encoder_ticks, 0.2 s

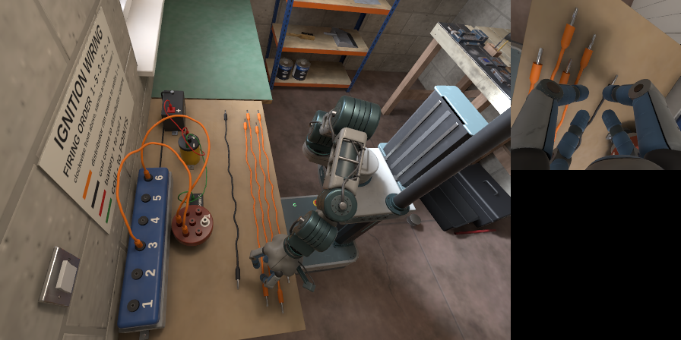R joints 24 -92 30 91 21 47 73, 474 327 934, 29 6 -96, 89 -40 24, 34, tips 0 -27 158, 26 0 158, 0 26 158, -27 0 157. Torso joints 579. Base. Camera 638 479 1715, -20 -53 -83, -98 15 14
2325,1006,2393,3081,2283,2584,2883,34,0,-27,158,26,0,158,0,26,158,-27,0,157,579,0,0,2048

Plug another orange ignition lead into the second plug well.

2293,1081,2481,2991,2175,2651,3058,34,0,-27,158,27,0,157,0,26,157,-27,0,158,579,0,0,2048
